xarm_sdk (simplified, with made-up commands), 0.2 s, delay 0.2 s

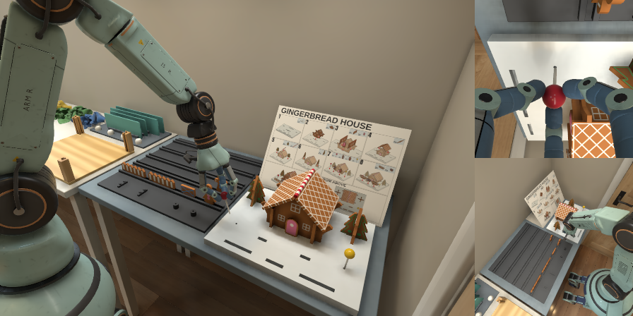R 288 -286 114, -5 -32 -95, 80 -58 16, 19, tips 0 -18 146, 16 9 146, -14 8 146. Base. Camera -267 -554 573, 81 33 -49, 39 -92 1
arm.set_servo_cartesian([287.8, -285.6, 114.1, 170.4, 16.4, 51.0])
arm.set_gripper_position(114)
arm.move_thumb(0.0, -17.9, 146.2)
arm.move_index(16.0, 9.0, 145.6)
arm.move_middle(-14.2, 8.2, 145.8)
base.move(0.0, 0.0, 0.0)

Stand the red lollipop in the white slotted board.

arm.set_servo_cartesian([289.4, -305.6, 93.2, 168.2, 19.8, 50.4])
arm.set_gripper_position(26)
arm.move_thumb(0.0, -13.3, 143.8)
arm.move_index(9.0, 5.2, 142.6)
arm.move_middle(-6.9, 4.0, 142.5)
base.move(-0.1, 0.1, 0.0)
